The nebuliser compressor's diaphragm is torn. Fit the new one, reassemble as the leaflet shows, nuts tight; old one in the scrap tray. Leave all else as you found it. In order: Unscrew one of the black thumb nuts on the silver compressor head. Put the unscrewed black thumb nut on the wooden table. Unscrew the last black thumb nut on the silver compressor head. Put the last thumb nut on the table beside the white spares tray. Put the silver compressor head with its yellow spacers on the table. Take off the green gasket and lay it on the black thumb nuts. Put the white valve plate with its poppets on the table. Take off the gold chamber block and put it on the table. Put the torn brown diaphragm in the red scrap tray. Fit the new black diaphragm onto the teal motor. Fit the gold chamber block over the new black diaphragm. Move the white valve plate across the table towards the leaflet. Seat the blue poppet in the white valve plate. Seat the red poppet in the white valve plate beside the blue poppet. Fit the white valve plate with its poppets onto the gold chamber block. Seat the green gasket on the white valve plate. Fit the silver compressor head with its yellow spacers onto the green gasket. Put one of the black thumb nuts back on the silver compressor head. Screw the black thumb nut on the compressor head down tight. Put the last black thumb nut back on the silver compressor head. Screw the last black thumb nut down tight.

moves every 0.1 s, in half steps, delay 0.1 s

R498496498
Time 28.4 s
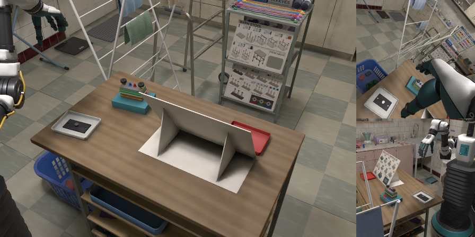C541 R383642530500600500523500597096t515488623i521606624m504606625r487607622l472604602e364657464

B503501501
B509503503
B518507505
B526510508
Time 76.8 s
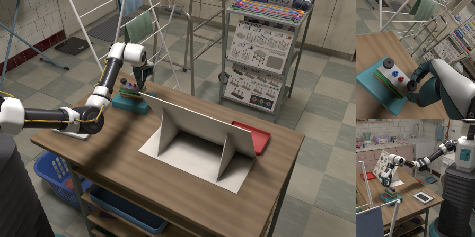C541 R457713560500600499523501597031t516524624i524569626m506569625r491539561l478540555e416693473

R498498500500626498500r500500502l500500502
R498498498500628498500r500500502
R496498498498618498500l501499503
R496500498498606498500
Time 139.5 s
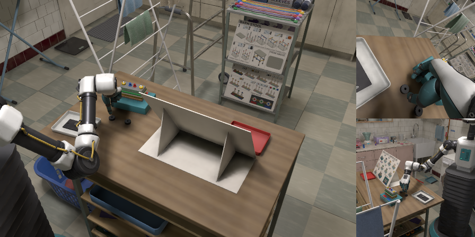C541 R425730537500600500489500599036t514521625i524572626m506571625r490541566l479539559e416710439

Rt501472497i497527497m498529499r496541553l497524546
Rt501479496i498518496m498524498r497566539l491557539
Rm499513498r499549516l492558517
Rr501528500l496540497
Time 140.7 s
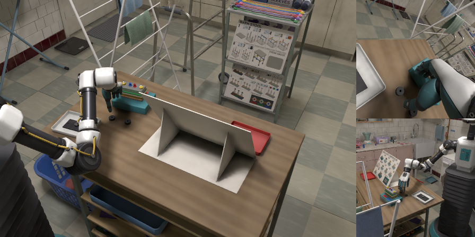C541 R427722539500600500492500600070t515505625i521589626m504593625r488592622l472592608e418707444

R550440568500534500500i500496500m500496500r500496500l500498500
R559468582500540500500t500511500i500494500m500499500
R563486587500542498500t499501500i500499500m500498500
R558498578500538498500
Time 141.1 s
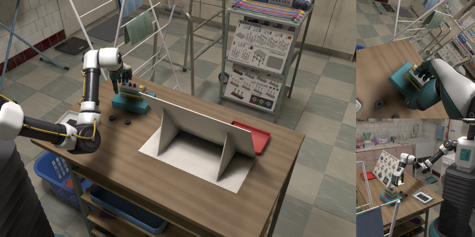C541 R437710552499600500514500599059t515511625i521584625m504586625r488585622l472587609e414703463

R545502563500532496500t500496500i500501500
R527502536502520496500t500498500
hold
hold
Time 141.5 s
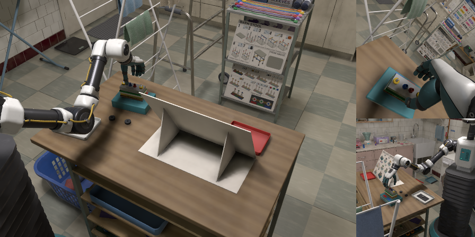C541 R446710565499600499535501594060t515510624i521584625m504585625r488585622l472587609e407696478

hold
R498498498500500500500
hold
hold
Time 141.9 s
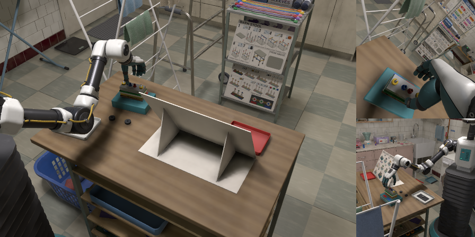C541 R447711565500600500536500593060t515510624i521584625m504585625r488585622l472587609e407696478

R498528498
R498556498
R498562496
R498540498
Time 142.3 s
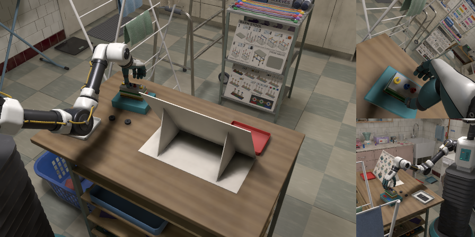C541 R447717565500600500536500593060t515510624i521584625m504585625r488585622l472587609e406698476

R498518498
hold
hold
Rt500505500i500494500m500494500r500494500l500494500
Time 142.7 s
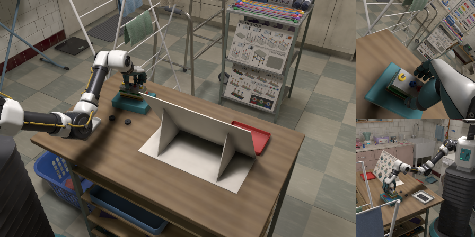C541 R447722565500600500536500593060t515510624i521584625m504585625r488585622l472587609e406700475

Rt500503500i500498500m500499500
R498498498t501512499i500494500m500497500r500495500l500495500
Rt500504500i500495500m500495500r500495500l500495500
Rt500499500m500495500r499495500
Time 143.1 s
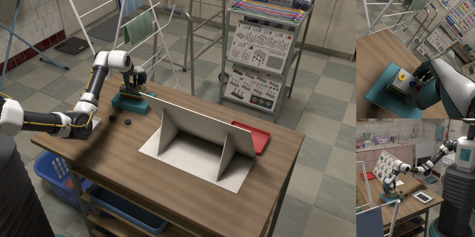C541 R447723565500600500536500593050t515516624i521579625m504581625r488579622l472581609e406700475

Ri500496500m500495500l500497500
Rt500506500m500499500
Rt501519497i500492499m500497499r500499500
Rt502529493i500487497m500494498r500497500l500497500
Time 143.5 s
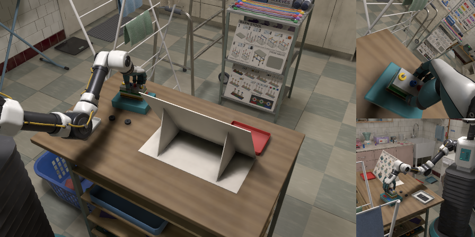C541 R447723565500600500536500593044t515516625i521575625m504576625r487575622l472577609e406700475

Rt502528493i500486497r501495499
Rt502529492i499484496m500492498l500495500
Rt502528493
Rt502526494i499485497
Rt502522495i500488498m500495499r500496499
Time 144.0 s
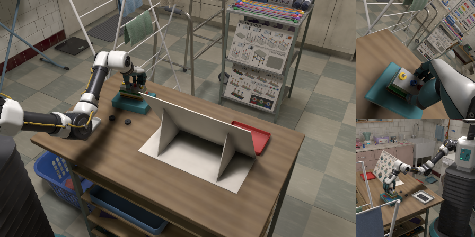C541 R447723565500600500536500593041t515519624i521574625m504575625r488575622l472572609e406700475

Rt501518497i500491499m500497500r500498500
Rt501513498i500493499m500498500
R498490498t500509499i500496499m500499500r500499500
R498480498t500507499m500499500
R498464498t500505499i500497500
R498450498t500508499i500495500r500498499
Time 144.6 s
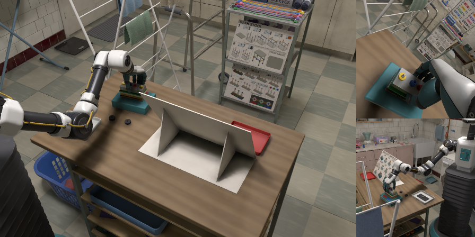C541 R447722565500600500536500593042t515517625i521574625m504575625r487575622l472571609e406700475

R496440498t501513498i500493499m500498499r500497499
R496438500t501518497i499491498m500496499
R482450505t501516497m500497499r500498500
R461464513t501515497
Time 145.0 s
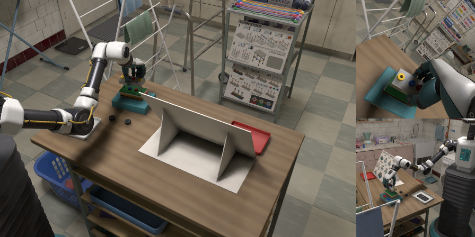C541 R447712565500600500536500593042t515518625i521574625m504575625r487574621l472571609e407697477

R430486526t501513498i500492499
R405502538
R393522543
R399538538t500512498m500498500
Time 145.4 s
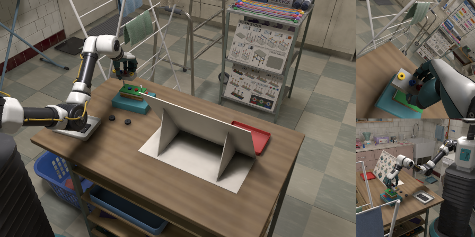C541 R435709570500600500536500593042t516518624i521575626m504575625r487574622l472571609e398697483

R412562533t499511498i500493499
R430586526
R447598518t499510499i500494499
R463594511t499509499
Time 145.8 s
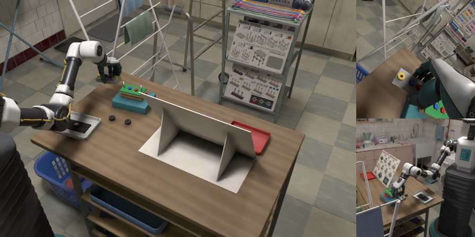C541 R417721578500600500536500593042t515518624i521575626m504575625r487574622l472571609e383701486

R476570506
R488534501t500508498i500495499m500499499
Rt500508499i500496499
Rm500499500
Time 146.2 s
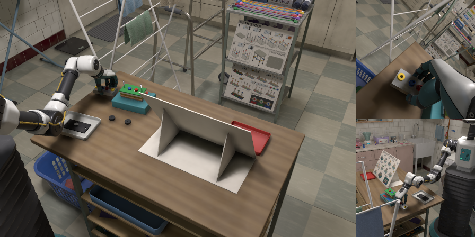C541 R412737580500600500536500593042t515517625i521574626m504575625r487574622l472571609e378705484

Rt500512498i500493499m500498500
Rt501520496i500489498m500496499r500497499
Rt501524494i499487497m500494498r500496499
R500504498502500502500t501521496i499488498m501495499
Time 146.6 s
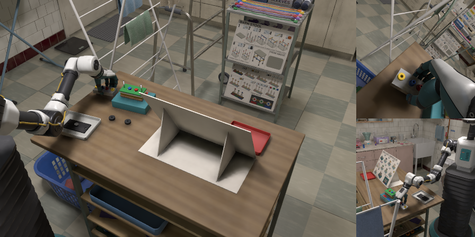C541 R412737580500600500536500593041t515518624i521574625m504575625r487574622l472571609e378705484

R500518496505498508500t501520496r500497500
R500528496505496510500t500518496i500489498
R500526496505498508500t500515497i500491498m500496499
R498516498t500508499i500495500m500498500r500499500
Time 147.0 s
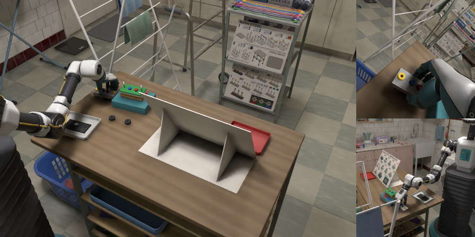C541 R412741580495600502534499594041t515519624i521574625m505575625r487574622l472571609e380706482

R498506498t500501500i499500500m499500500r500500499
Rt500498500i500502500m500502500r500502500l500502500
R498498498t500497500i500504500m500504500r500504500l500505500
Rt500493500i500508500m501508500r500508500l501510500
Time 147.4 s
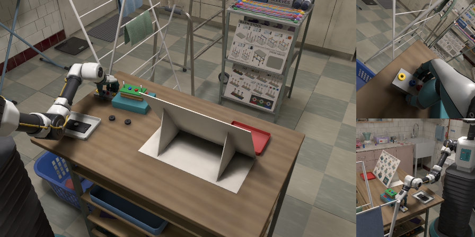C541 R412743580494600503535499594045t515516624i521576626m504576625r487576622l472572609e380707481

Ri500506500m500505500
Rt500497500m500503500r501504500l500507500
Rl500505500
hold
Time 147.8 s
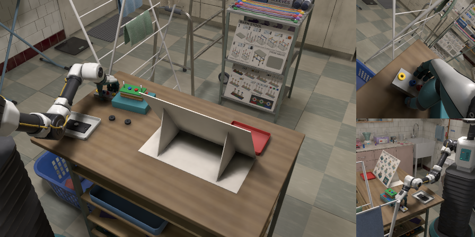C541 R412743580494600503535499594057t515511625i521583626m504582625r487583622l472584609e380707481

Rl500501500
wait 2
R498486498
R498472498t500494500i500506500m500506500r500506500l500506499
R498452498t500493500m500507500r500507500l500505500
R500436498498500496500i500505500
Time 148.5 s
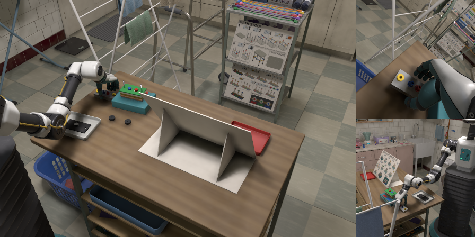C541 R412740580494600503535499594063t515508625i521586626m504585625r488586622l472588609e380706481

R511416493495500492500l500501500
R523402488495500490500l500501500
R537398483495500492500
R546402478l500501500
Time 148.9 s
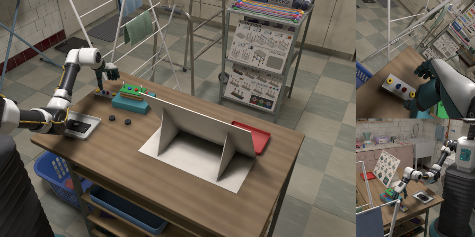C541 R416723578499600501535499594070t515504625i521589626m504589625r488590622l472591609e381703484

R562424471
R576448466
R589474461
R595488458
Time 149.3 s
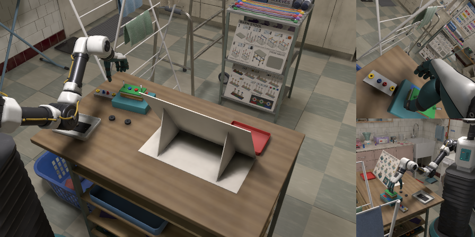C541 R429710572500600500535500594070t515504625i521589626m504589625r488590622l472592608e392698485

R587498461503500508500
R568500469507500515500
R537500481505500514500
R511498491
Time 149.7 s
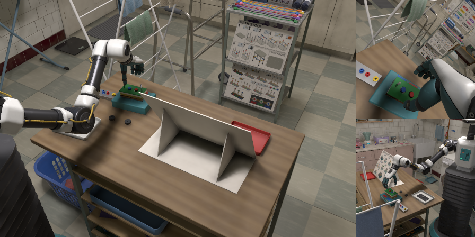C541 R446710565493600502534500594070t515504625i521589626m504589625r488590622l472592608e408696477

hold
hold
hold
R498520498
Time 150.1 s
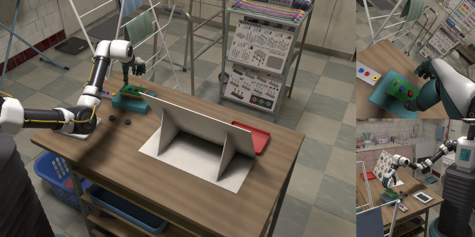C541 R446710565492600502534501594070t515504625i521589626m504589625r488590622l472592608e410696476

R498546498
R498564498
R498562498502500500500
R498546498
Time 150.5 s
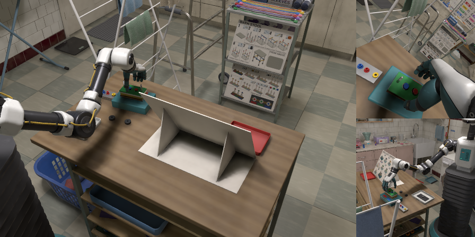C541 R446720565492600502534501594070t515504625i521589626m504589625r488590622l472592608e409698474

R496528496
R498508498
hold
hold
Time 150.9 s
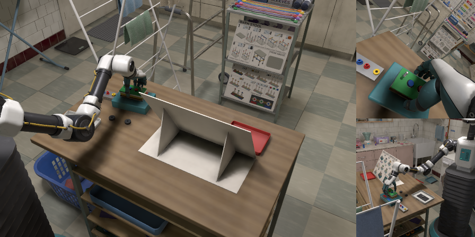C541 R446726565492600503534500594070t515504625i521589626m504589625r488590622l472592608e408701472

Rt500505500i500496500m500495500r500495500l500494501
R498496498i500491500l500493501
Ri500496500m500495500r500495500l500494500
Rt500504500i500496500m500495500r500495500l500497500
Rt500504500
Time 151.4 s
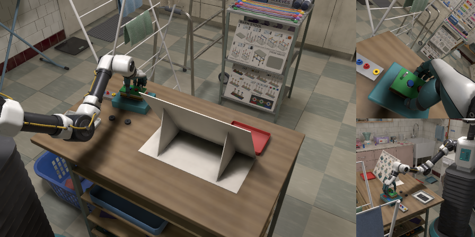C541 R446726565492600503534500594060t515508625i521582626m504584625r488585622l472584609e408701472

Rt500504500
Rr500495500l500495500
Rt500510499i500495499m500498499
Rt501516498i500491499m500496499r500498500
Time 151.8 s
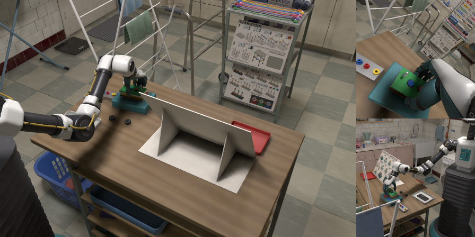C541 R446726565492600503534500594056t515511625i521581626m504581625r488580622l472580609e408701472

Rt501517498r500498500
Rt501519498i500490499m500494499l500498500
Rt500516498i500491499
Rt500513499i500493500m500496500l500498500
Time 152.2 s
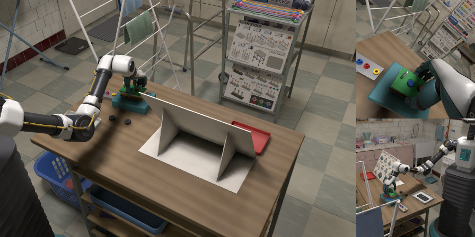C541 R446726565492600503534500594053t515512624i521580625m504580625r488580622l472578609e408701472

Rt500510499i500495500m500497500r500498500
Rt500507500i500496500m500498500
Rt500506500i500497500r500499500
R498492498t499504500i500498500m500499500
R496482498
R498468498t500508500i500496500m500498500
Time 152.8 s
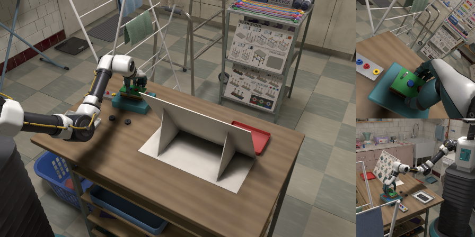C541 R446726565492600503534500594054t515511625i521580626m504580625r488580622l472576609e408701472

R498454498t500511499i500495499
R498446498t500512499i500494499m500497499
R498444498t500510499i500495499
R495446492t500508500i500496500
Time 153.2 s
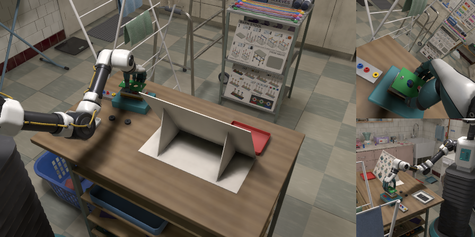C541 R446718565492600503534500594053t515512625i521580625m504580625r488580622l472576609e409699474

R491452485498500498500t500506499i500497500m500499500
R481468463498500494500t500505499i500498500
R471494434495500488500
R463526415t500506500i500497500
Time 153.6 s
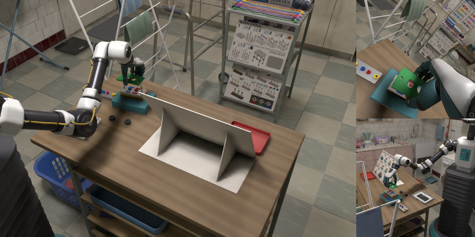C541 R445710562494600502534500594054t515511624i521580625m504580625r488580622l472576609e410698473

R463556413
R467578418500500504500t500505500
R470590422503500508500t500506500
R473580434503500510500t500507500m500498500r500499499
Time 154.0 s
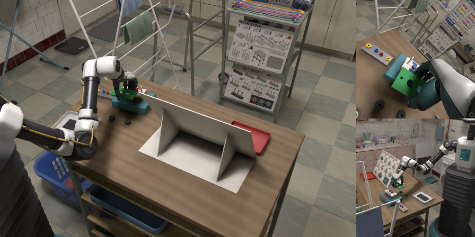C541 R438720545497600501535500594054t515511624i521580625m504580625r488580622l472576609e413708453

R476562450503498508500t500508500
R484538469i500496500
R493516487500500502500
R498502496t500506500
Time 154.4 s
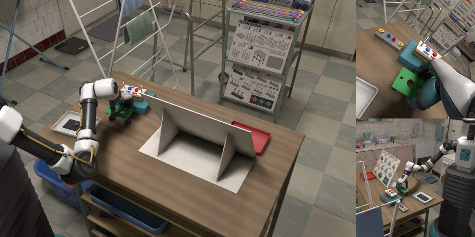C541 R433734535493600503534499594054t515511625i521580625m504580626r487580621l472576609e416711435

Ri500497500
Rt500505500m500499500
R498500500
R498514500496498500500t500506499
R498530502494498500500t500508499m500498499
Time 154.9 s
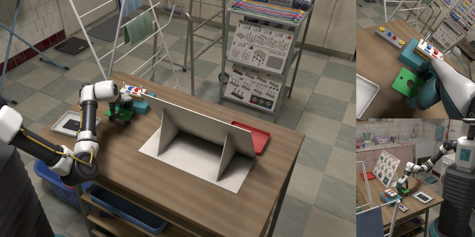C541 R433735534492600503534500594054t515511625i521580626m504580626r487580621l472576609e416711434

R498534502494498500500i500496499
R496528502t500506500i500497500
R498516500t500502500i500499500m500499500r500499500
Rt500499500i500501500m500501500r500501500l500501500
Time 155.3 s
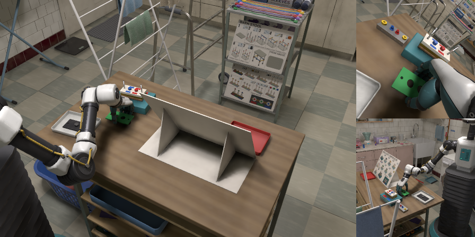C541 R433741535491600500533503594054t515511624i521580625m504580625r487580621l472576609e412713436

Rt500497500i500503500m500504500r500504500l500504500
R498498498498500500500t500495500i500505500m500506500r500506500l500506500
Rt500495500i500506500m500507500r500506500l500513500
Rt500498500l500509500
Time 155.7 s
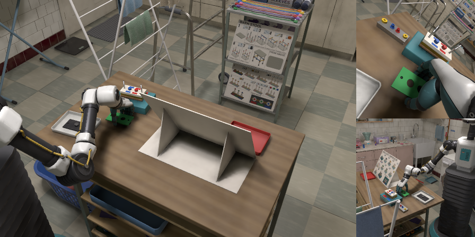C541 R433742534491600499533504594060t515508624i521583626m504583625r487584621l472580609e412713436

Ri500502500m500502500
Rl501500500
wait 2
R498484500
R498468500500500498500
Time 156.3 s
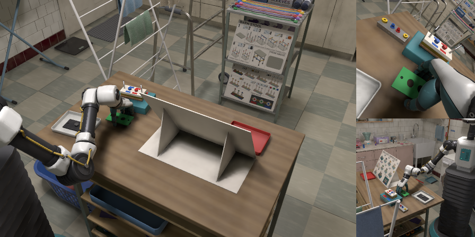C541 R433742534491600499533504594067t515506624i521587626m504588625r487587621l473589609e412713436

R501440508501500492500
R503420518503500486500
R511410535503500486500
R516410549
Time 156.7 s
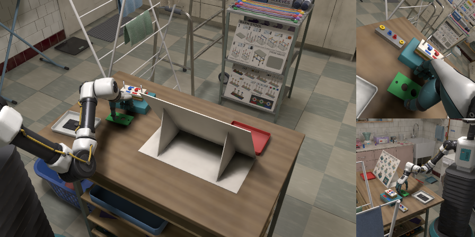C541 R434732536496600500533501594067t515506624i521587626m504588625r487587621l473589609e413712440

R521410561500502496500
R525418564
R528436574500502500500
R532458580500502500500
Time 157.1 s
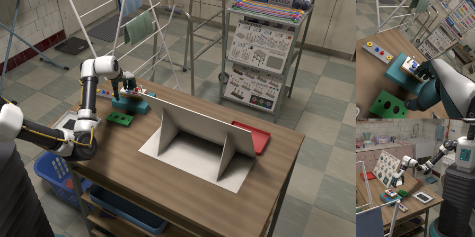C541 R439715548500600500534500594067t515506624i521587626m504588625r487587621l473589609e412707459

R530480578
R525496564502502498500
R513500537
R503500512
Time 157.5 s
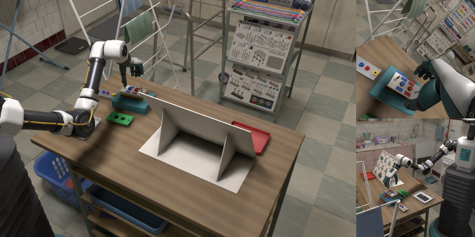C541 R446710563499600500535501594066t515506624i521587626m504588625r487587621l473589609e408697476

hold
R498498496
hold
R498510498
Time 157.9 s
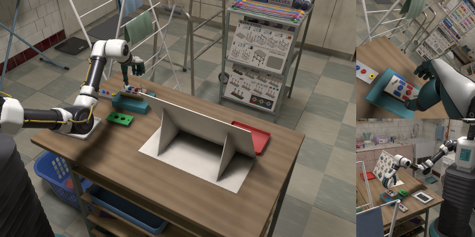C541 R446710565500600500536500593066t515506624i521587626m504588625r487587621l473589609e407697478

R498534498
R498554498
R498564498
R498558498
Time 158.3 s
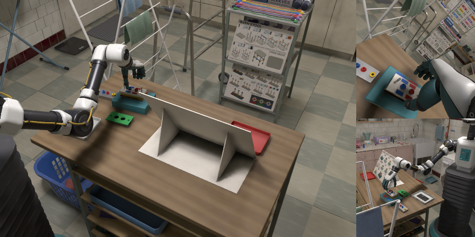C541 R446717565500600500536500593066t515506624i521587626m504588625r487587621l473589609e406699476

R498538498
R498516498
hold
R498498496
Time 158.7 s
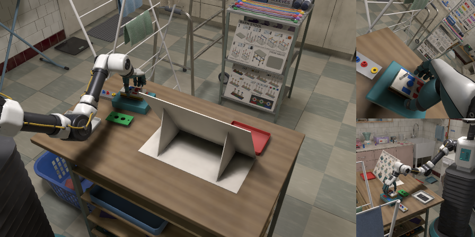C541 R446726565500600500536500593066t515506624i521587626m504588625r487587621l473589609e405702474

hold
Rt500511500i500489500m500489500r500495500l500490500
R498498498t500505500i500498500m500499500l500495500
Ri500498500m500497500l499499499
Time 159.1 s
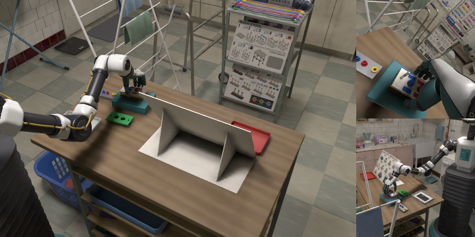C541 R446726565500600500536500593062t515508625i521585626m504585625r487586621l473586610e405702473

Rt500503500i500496500m500495500r500495500l499498500
Ri500495500m500495500r500495500l500496500
Rt500504500i500495500m500495500l500496500
Rt500505500m500499500r500495500l500495500
